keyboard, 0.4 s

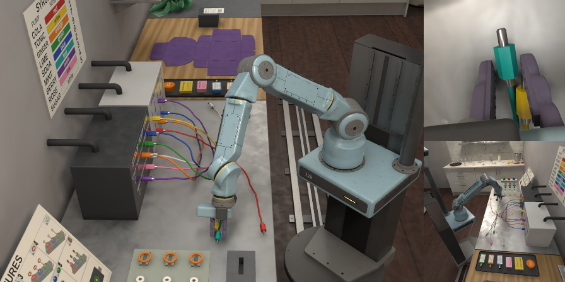R -6 1113 1071, -6 91 -42, -99 -1 13, 23. Base. Camera 1128, -2 58 81, 100 3 0

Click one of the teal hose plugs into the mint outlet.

> f1 x23
